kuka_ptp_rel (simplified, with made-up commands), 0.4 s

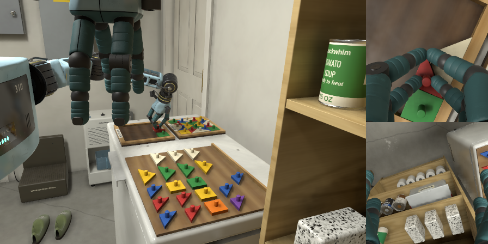R joints -17 137 46 90 136 -105 -57, 406 -266 399, 0 0 -100, 0 100 0, 112, tips 19 -66 131, 19 66 131, -19 66 131, -19 -66 131. L joints 104 75 -120 71 -101 91 39, 393 625 54, -29 31 -91, 73 68 0, 0, tips 19 6 130, 19 -7 131, -19 -12 131, -19 12 131. Torso joints 682. Base. Camera 474 -575 473, 4 95 -32, 100 -3 2

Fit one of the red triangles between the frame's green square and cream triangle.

L: PTP_REL {A1 -1.26, A2 -1.15, A3 -0.03, A4 -1.20, A5 0.69, A6 -1.07, A7 0.16}
